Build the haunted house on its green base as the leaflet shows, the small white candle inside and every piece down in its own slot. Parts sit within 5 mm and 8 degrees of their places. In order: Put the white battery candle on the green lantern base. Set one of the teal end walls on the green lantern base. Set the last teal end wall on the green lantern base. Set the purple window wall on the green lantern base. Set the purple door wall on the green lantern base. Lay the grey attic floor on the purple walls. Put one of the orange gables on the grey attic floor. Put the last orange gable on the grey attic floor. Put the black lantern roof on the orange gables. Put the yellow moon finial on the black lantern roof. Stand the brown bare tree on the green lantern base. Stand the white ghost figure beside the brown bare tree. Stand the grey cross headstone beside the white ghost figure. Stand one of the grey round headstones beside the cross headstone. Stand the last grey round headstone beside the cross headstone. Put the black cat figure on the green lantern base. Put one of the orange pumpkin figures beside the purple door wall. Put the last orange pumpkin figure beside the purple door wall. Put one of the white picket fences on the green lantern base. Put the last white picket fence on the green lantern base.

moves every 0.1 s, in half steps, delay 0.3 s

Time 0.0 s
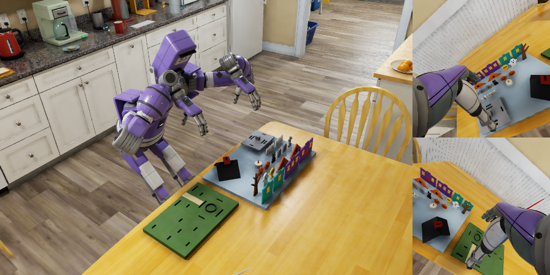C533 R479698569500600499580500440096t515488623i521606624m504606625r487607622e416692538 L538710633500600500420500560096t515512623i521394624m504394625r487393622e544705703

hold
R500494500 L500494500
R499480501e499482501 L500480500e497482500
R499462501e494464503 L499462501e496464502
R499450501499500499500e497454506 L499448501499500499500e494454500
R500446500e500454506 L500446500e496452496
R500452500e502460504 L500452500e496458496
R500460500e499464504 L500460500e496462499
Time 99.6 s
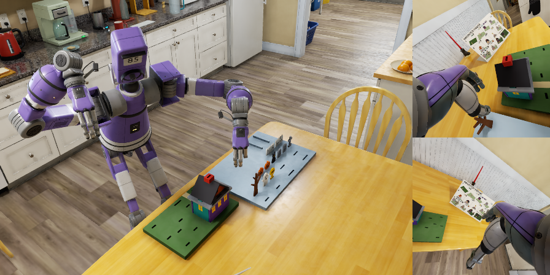C533 R397654508500600500543500410096t515488623i521606624m504606625r487607622e333658525 L524726546501600493500507600044t515483624i524424625m506424626r490460566e524695644

L555536537499464499500e496496537
L554536536500464500500
L557536536500462500500
L557540536500464500500
L560540536499464499500
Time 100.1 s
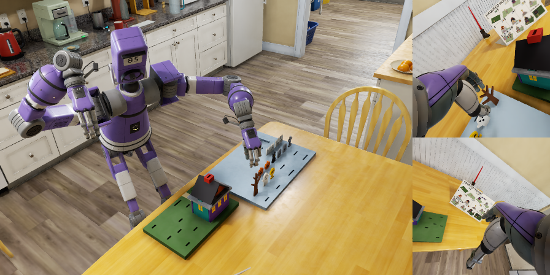C533 R397654508500600500543500410096t515488623i521606624m504606625r487607622e333658525 L538736556503600493467508594044t515483624i524424625m506424626r490460566e523695656

L560544536499464499500
L561548537500464500500
L558550534500466500500
L551550528499472499500
L533550520499480499500
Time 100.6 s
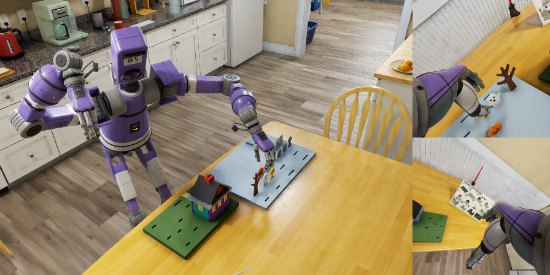C533 R397654508500600500543500410096t515488623i521606624m504606625r487607622e333658525 L554747566505600494437508577044t515483624i524424625m506424626r490460566e521696661

L517548511500486500500
L507538504
L501524501
L500512500
hold
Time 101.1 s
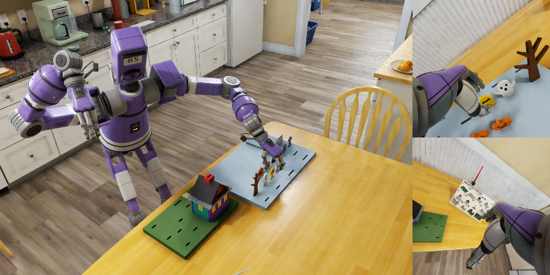C533 R397654508500600500543500410096t515488623i521606624m504606625r487607622e333657525 L563760572506600494422508562044t515483624i524424625m506424626r490460566e521700661

L500500500
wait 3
Lt500497500i500503500m500503500
Lt500495500i500505500m500505500
Lt500495500m500505500
Lt500495500i500505500m500505500
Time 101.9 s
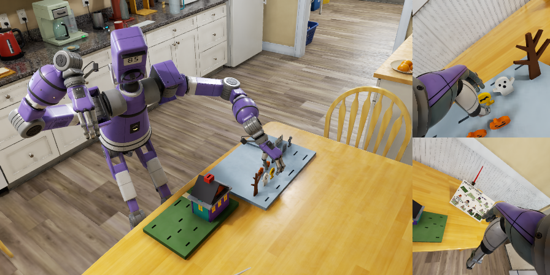C533 R397654508500600500543500410096t515488623i521606624m504606625r487607622e333657525 L563762572506600495422508563044t515482624i524424625m506424626r490460566e521702661

Lt500496500i500505500m500505500
Lt500496500i500505500m500505500
Lt500496500i500505500m500506500
Lt500496500i500505500m500506500
Lt500495500i500505500m500506500
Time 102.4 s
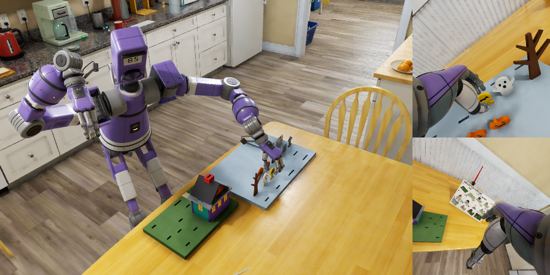C533 R397654508500600500543500410096t515488623i521606624m504606625r487607622e333657525 L563762572506600495422508563030t515476624i524431625m506432626r490460566e521702661

Lt500495500i500505500m500506500
Lt500495500i500505500m500506500
Lt499495500i500505500m500506500
Lt499495500i500505500m500506500
Lt500495500i500505500m500505500
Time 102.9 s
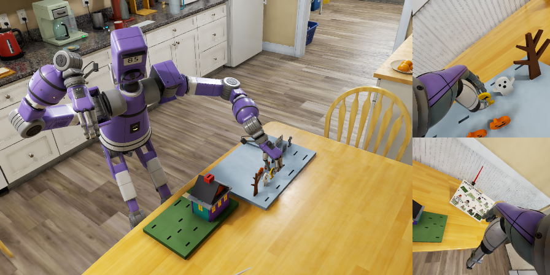C533 R397654508500600500543500410096t515488623i521606624m504606625r487607622e333657525 L564762572506600495422508563013t516469625i524439625m506442626r490460566e521702661

Lt500499500i500505500m500501499
Lt500497499i499501500m500503499
Lt501491497i499502498m500505497r500499499
Lt501485495i499504497m499508496r500500497
Lt502484495i499506498m499509496
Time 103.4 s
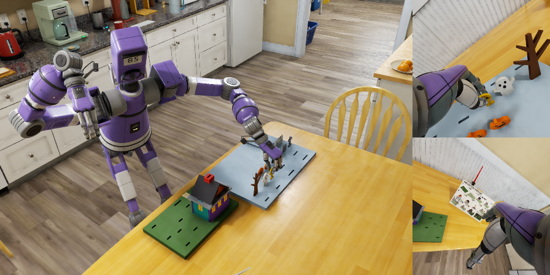C533 R397654508500600500543500410096t515488623i521606624m504606625r487607622e333657525 L563762572506600495422508563004t515465625i524446626m506447626r490460566e521702661

Lr500500497
Lt501486495r500500497
Lm499509495r500500497
Lr500500497
L500498500
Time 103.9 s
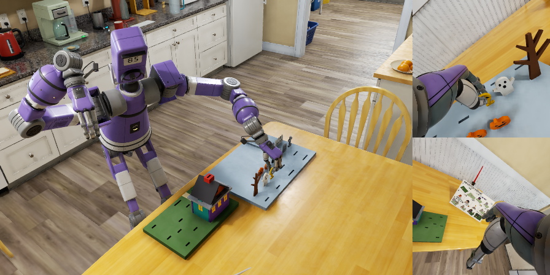C533 R397654508500600500543500410096t515488623i521606624m504606625r487607622e333657525 L564762572506600495422508563001t515463624i524447625m507447626r490460562e521702661

L500490500r500499497e503490500
L500476500
L494458503
L486446506m499508496r500499499
L462438512
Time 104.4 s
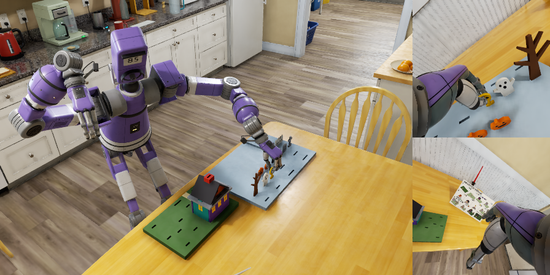C533 R397654507500600500543500410096t515488623i521606624m504606625r487607622e333658525 L564761572506600495422508563001t515463624i524447625m506448626r490459558e521701661

L438438511
L425440496r500499499
L420444475
L422450452500500500500
L425452439e513506436
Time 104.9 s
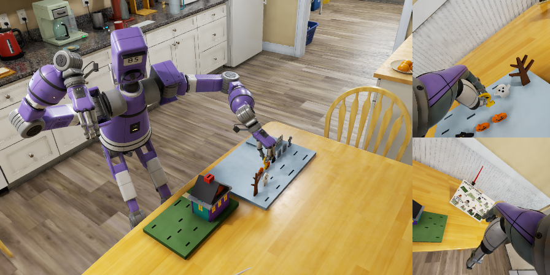C533 R397654508500600500543500410096t515488623i521606624m504606625r487607622e333658525 L554746574507600494422509562001t515463624i524447625m506448626r490458556e520696666

L431452434e512504422
L432452429e509504410
L432454432
L431454434500498500500
L429452435
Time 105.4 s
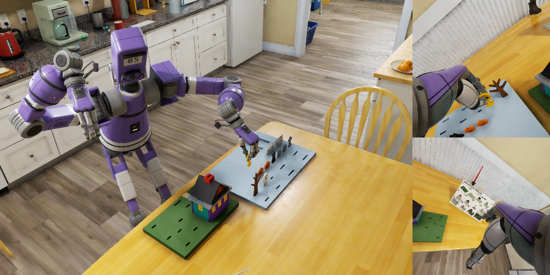C533 R397654508500600500543500410096t515488623i521606624m504606625r487607622e333658525 L534732559507600494422509562001t515463624i524447625m506448626r490457555e523696655

L426452435
L425452439e482480405
L425454442e476472408
L427456444
L431464448
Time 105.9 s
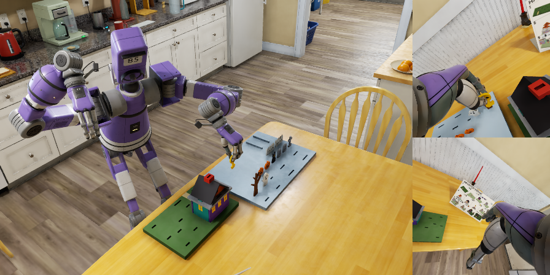C533 R397654507500600500543500410096t515488623i521606624m504606625r487607622e333658525 L515720542507600494422509561001t515463624i524447625m506448626r490457555e522696629

L436472455e469478433
L447482463e474466449
L462498473e482476467
L474514481e488496481
L487520491
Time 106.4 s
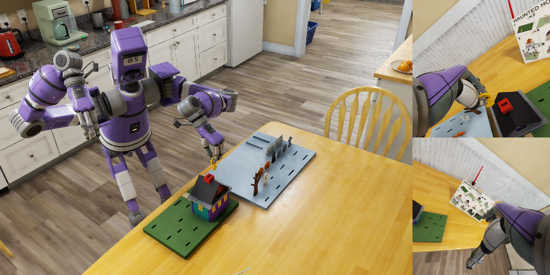C533 R397654507500600500543500410096t515488623i521606624m504606625r487607622e333658525 L497710528507600494422509561001t515463624i524447625m506448626r490457555e514689607

L496520499
L501512501
hold
L500502500
hold
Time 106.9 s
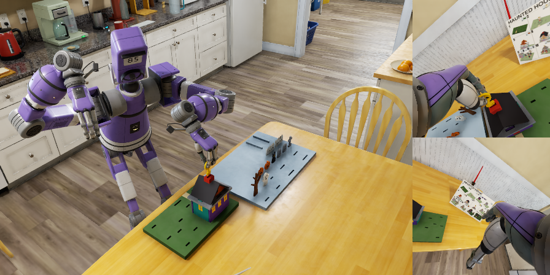C533 R397654507500600500543500410096t515488623i521606624m504606625r487607622e333658525 L492713525507600494422509562001t515463624i524447625m506448626r490457555e512688602

hold
hold
L501500499500502503500t500486495m500507496
L504500498499508507500
L506504500500510508500
L503508500
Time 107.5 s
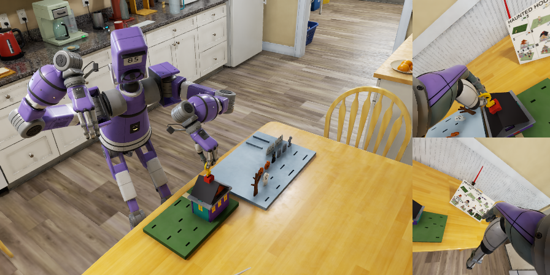C533 R397654508500600500543500410096t515488623i521606624m504606625r487607622e333658525 L492714525507600494422509562001t515463624i524447625m506448626r490457555e512688603

L500510500499502501500
L500512500
L500512500
L500512500
hold
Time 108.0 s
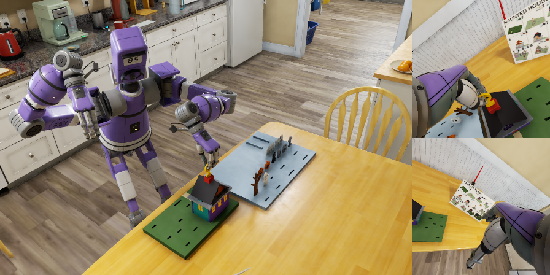C533 R397654507500600500543500410096t515488623i521606624m504606625r487607622e333658525 L492715525502600493425506566001t515463624i524447625m507447626r490457555e513690605

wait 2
Lt500493498i499502499m499504498
L500498500t499500500i500501500m500501500
Lt500501500i500499500m500499500
L500496500t500501500i500498500m500498500
L500488500t500501500i500497500m500498500
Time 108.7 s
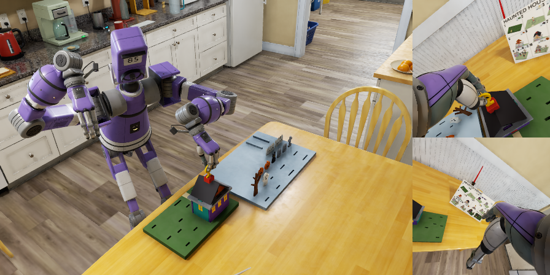C533 R397654508500600500543500410096t515488623i521606624m504606625r487607622e333658525 L492717525502600493425506566001t515463624i524447625m507447626r490457555e513691605

L500476500t500502500i500497500m500497500
L504466504t500508500i500491500m500490500r500501504
L515462511t500507500r500503506
L536474525t500504500r500503507
L560492536501498499500r500501506
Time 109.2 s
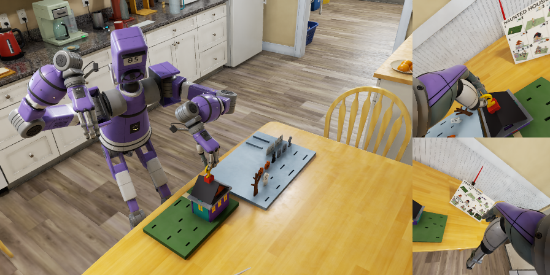C533 R397654508500600500543500410096t515488623i521606624m504606625r487607622e333658525 L492714525502600493425506566007t515466625i524443626m507444626r490457555e513690605

L578518536i500499500m499499500e530506562
L586538533501498499500r500499503e530514571
L589552527500498497500
L589556525500498497500r500500501
L587558523500498497500
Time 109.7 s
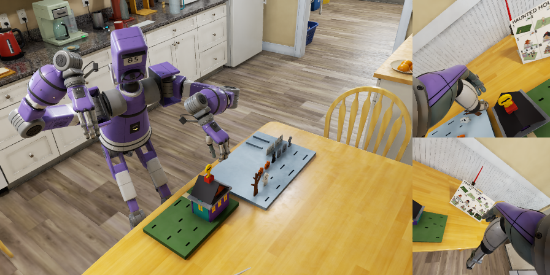C533 R397654508500600500543500410096t515488623i521606624m504606625r487607622e333658525 L504710531503600494424506565022t515472625i524435626m507435626r490460564e518688614

L583558525500498497500
L582560529500498497500
L578560531500498497500e505516548
L559564527500498497500e503514538
L536566520500498497500e500518524
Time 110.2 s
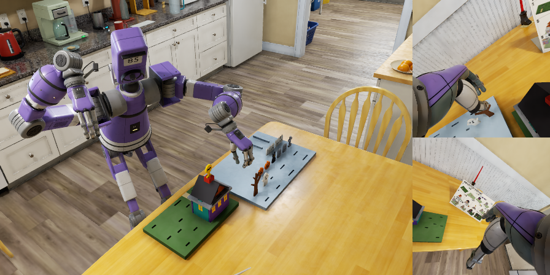C533 R397654508500600500543500410096t515488623i521606624m504606625r487607622e333658525 L528725538505600494423507564022t515472625i524435626m506435626r490460566e522695630

L517564511e498520514
L506550503
L501538501
L500524500
L500514500
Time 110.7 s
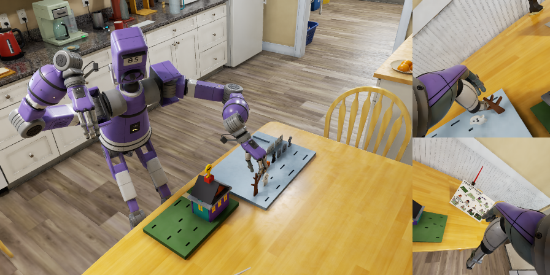C533 R397654508500600500543500410096t515488623i521606624m504606625r487607622e333658525 L541742544507600495423509563022t515472625i524435626m506435626r490460566e523699638

hold
hold
hold
Lt500493500i500505500m500506500
hold
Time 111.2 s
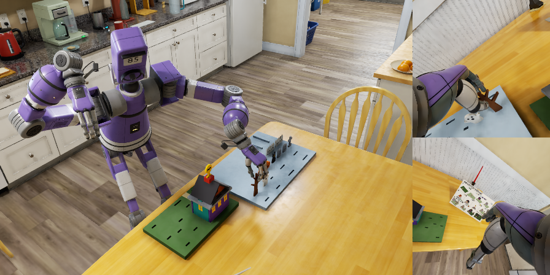C533 R397654507500600500543500410096t515488623i521606624m504606625r487607622e333658525 L542748544507600495422509562022t515472625i524435626m506435626r490460566e522702639

Lt500494500i500506500m500507500
Lt500494500i500506500m500507499
Lt500494500i500506500m500507499
Lt500494500i500506500m500506500
Lt500497499i500505499m500502499
Lt501492497i499503498m500503498r500500499
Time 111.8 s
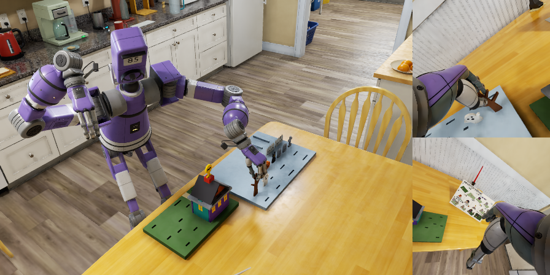C533 R397654507500600500543500410096t515488623i521606624m504606625r487607622e333658525 L542748544507600495422509562005t515464625i524443626m506444626r490460566e522702639

Lt501486494i498505497m499505496r500500497
Lt502482493i498506497m499508496
Lt502484494r500500497
Lt502485495r500500497
Lr500500497
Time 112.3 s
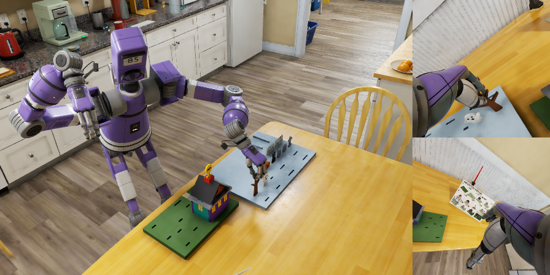C533 R397654507500600500543500410096t515488623i521606624m504606625r487607622e333658525 L542748544507600495422509562001t515462624i524445625m506445625r490460564e522702639

Lr500500497
hold
L500494500r500499497
L500482500
L496468496
L491456489r500499499
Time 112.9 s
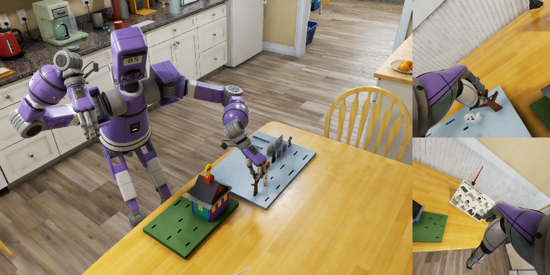C533 R397654508500600500543500410096t515488623i521606624m504606625r487607622e333658525 L542748544507600495422509562001t515461624i524445625m506446625r490460559e522702639

L478454471
L458464448
L443476429r500499499e487492423
L434484418
R500500500 L428492412
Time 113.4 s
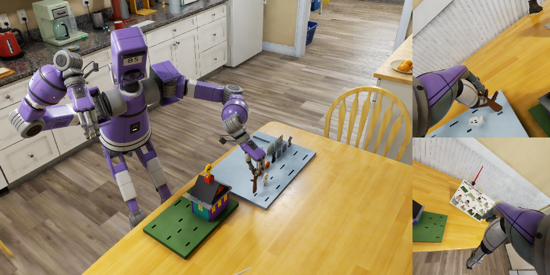C533 R397654508500600500543500410096t515488623i521606624m504606625r487607622e333658525 L539739542507600494422509562001t515461624i524445625m506446625r490458557e522699635

L427498414
L427498417
L421500417e449496410
L420502421e446492417
L415502424e439494419
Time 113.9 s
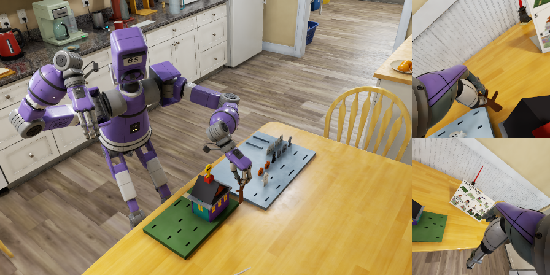C533 R397654507500600500543500410096t515488623i521606624m504606625r487607622e333658525 L522736520507600495422509562001t515461624i524445625m506446625r490457556e516699612

L411500429e432494424
L409500433e426494427
L407498436e421492433
L404500439e415492438
L411500443e414480443
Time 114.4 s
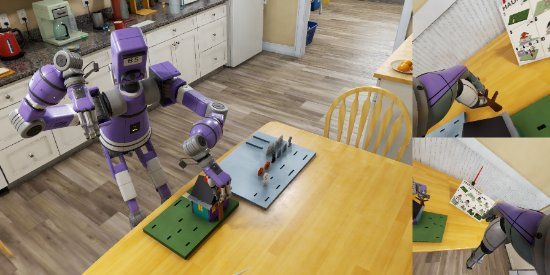C533 R397654508500600500543500410096t515488623i521606624m504606625r487607622e333658525 L500736499507600495422508562001t515461624i524445625m506446625r490457556e500698590

L416508447e414468451
L433514458e425472464
L456524471
L475530483
L490528493
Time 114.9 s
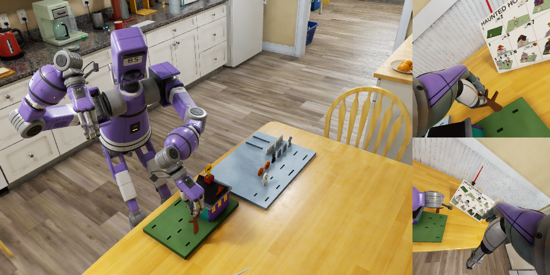C533 R397654508500600500543500410096t515488623i521606624m504606625r487607622e333658525 L476737483507600495422508562001t515461624i524445625m506446625r490457556e477693573

L499520499
hold
hold
hold
L500500500500502500500
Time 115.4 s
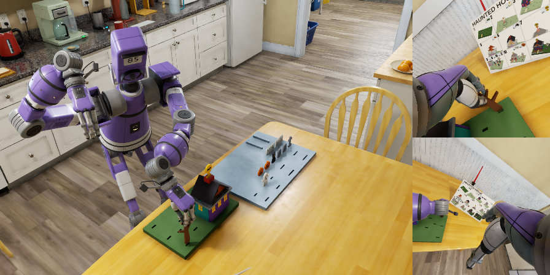C533 R398654508500600500543500410096t515488623i521606624m504606625r487607622e333658525 L470743479507600495422509562001t515461624i524445625m506446625r490457556e468694570

L501502499503508500500
L503506500503510500500
L501510501
L500512500t501485495m500508496
L499512499
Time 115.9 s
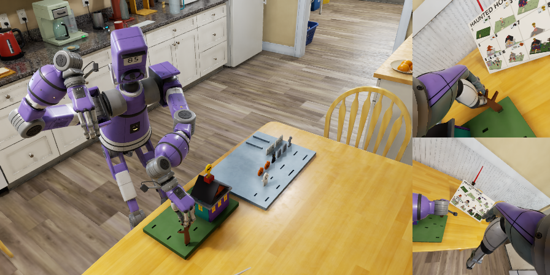C533 R397654508500600500543500410096t515488623i521606624m504606625r487607622e333658525 L470743479507600495425508565001t515461624i524445625m506446625r490457556e468694570

L500510500
L500510500
L500510500
L500508500
hold
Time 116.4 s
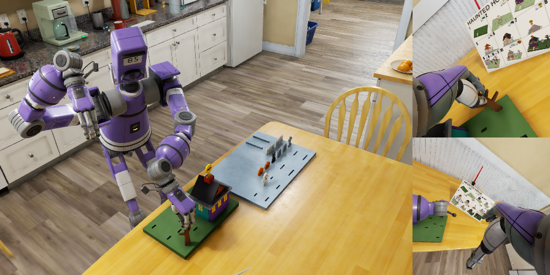C533 R397654508500600500543500410096t515488623i521606624m504606625r487607622e333658525 L470746479507600496426508566001t515461625i524445625m507446625r490457556e469696571

hold
Lt501487495i499506498m499507496
L500502500t500495498i500502499m500503498
L500500500t500501500i500499500m500499500
L500498500t500501500
L500488500t500501500i500498500m500498500
L500476500t500502500i500498500m500498500
L501460501t500504500i500495500m500495500
L509450505t500508500i500492500m500491500r500502505
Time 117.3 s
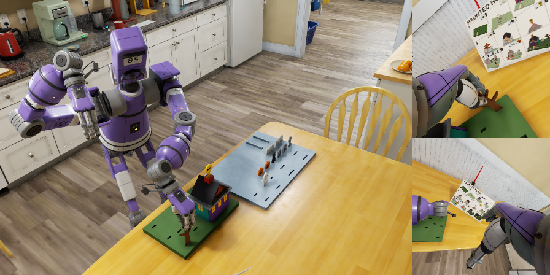C533 R397654508500600500543500410096t515488623i521606624m504606625r487607622e333658525 L470747479507600495426508566004t515463625i524444625m507445625r490457556e469697571

L526454519r500503506
L547462535r500502508e569478523
L566474550
L580484557r500500504
L589492560
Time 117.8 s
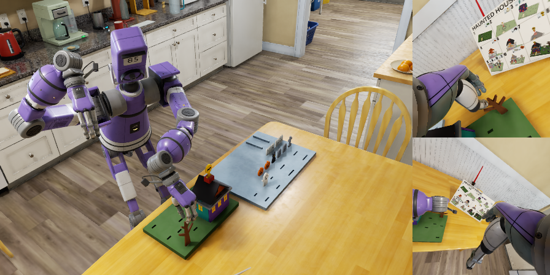C533 R397654507500600500543500410096t515488623i521606624m504606625r487607622e333657525 L472737480507600495426509566019t515470625i524436625m507436625r490459560e474692572

L592498560
L594498557e572496561
L593498553
L589500557500498500500
L585508567
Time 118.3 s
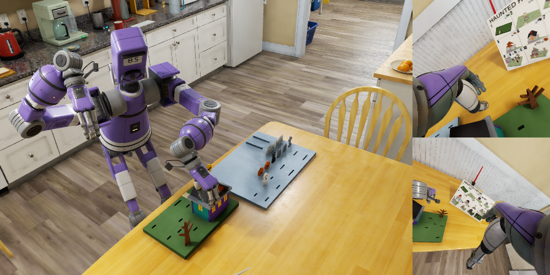C533 R397654508500600500543500410096t515488623i521606624m504606625r487607622e333658525 L493733495507600495426509566022t515472625i524435625m507434625r490460566e497692586

L578512575500498500500
L574518579501498501500e547504582
L573520580501498501500e542502582
L569520582500498500500e536504588
L566522582500498500500e529510587
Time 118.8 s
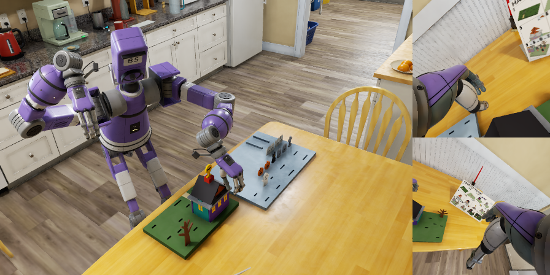C533 R398654508500600500543500410096t515488623i521606624m504606625r487607622e333658525 L516734512507600495425509565022t515472625i524435625m507434625r490460566e513693605

L566524582500498500500e524506587
L567528583e519502588
L563528582499498501500
L561532581
L560536577500496500500
